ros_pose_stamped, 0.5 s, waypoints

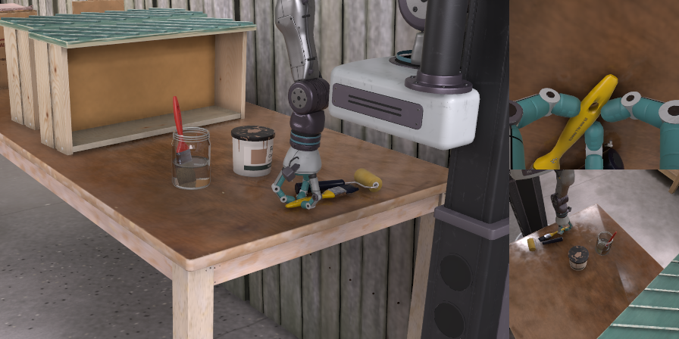R 331 35 3, 7 1 -100, 100 0 7, 17, tips 0 -19 110, 11 7 108, -12 7 109. Camera -637 923 524, 74 -59 -32, -62 -79 3
pose: {position: {x: 0.3313, y: 0.0354, z: 0.0033}, orientation: {x: 0.706, y: 0.707, z: 0.029, w: 0.023}}
gripper: {position: 0.0173}
thumb: {thumb_x: 0.0000, thumb_y: -0.0188, thumb_z: 0.1098}
index: {index_x: 0.0115, index_y: 0.0066, index_z: 0.1078}
middle: {middle_x: -0.0120, middle_y: 0.0069, middle_z: 0.1085}

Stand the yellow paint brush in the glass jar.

pose: {position: {x: 0.3960, y: 0.0658, z: 0.1088}, orientation: {x: 0.791, y: 0.567, z: 0.211, w: 0.096}}
gripper: {position: 0.0029}
thumb: {thumb_x: 0.0000, thumb_y: -0.0106, thumb_z: 0.1061}
index: {index_x: 0.0062, index_y: 0.0030, index_z: 0.1040}
middle: {middle_x: -0.0073, middle_y: 0.0037, middle_z: 0.1051}
